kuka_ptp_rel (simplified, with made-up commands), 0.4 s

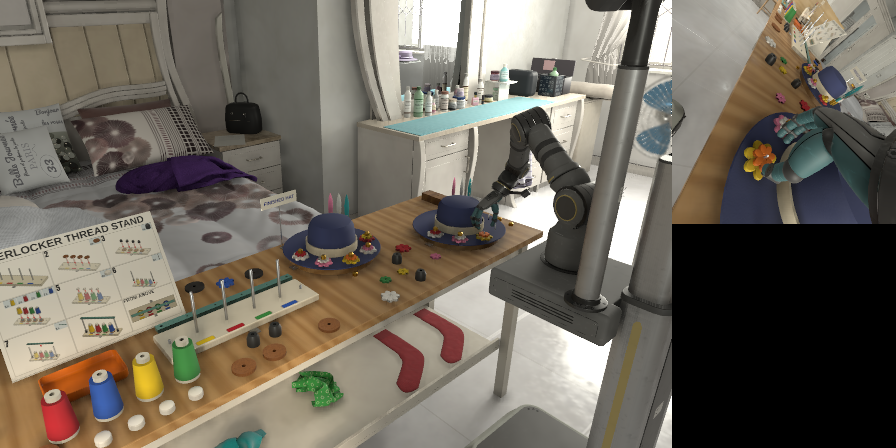R joints 14 49 -30 93 -117 -72 39, 441 -165 80, 0 0 -100, 40 92 0, 42, tips 13 12 104, 20 66 105, 5 67 105. Torso joints 548. Base. Camera -484 1195 784, 72 -56 -40, -62 -78 -2

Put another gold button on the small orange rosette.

GRIP(43.2)
SET_thumb({thumb_x -0.1, thumb_y -3.3, thumb_z 0.5})
SET_index({index_x -0.5, index_y 4.1, index_z 0.5})
SET_middle({middle_x -0.5, middle_y -5.1, middle_z -2.0})
